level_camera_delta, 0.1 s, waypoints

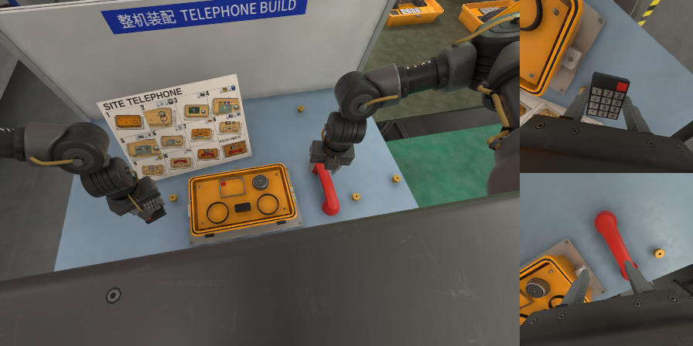R 197 627 327, 0 100 0, 100 1 -10, 62. L -325 643 207, 0 100 0, -85 0 -53, 57. Base. Camera 1560, 0 89 45, 100 0 0

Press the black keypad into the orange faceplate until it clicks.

R499501500 L529495491500526500489 B500500500
